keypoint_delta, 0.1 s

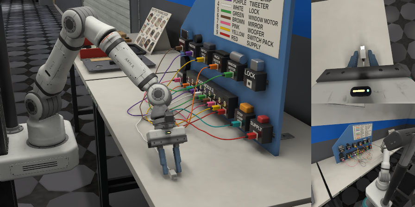R 41 582 1027, 15 85 -50, -96 0 -28, 30. Base. Camera 604, 0 34 94, 100 1 0

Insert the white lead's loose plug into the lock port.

R500505500 B500500500
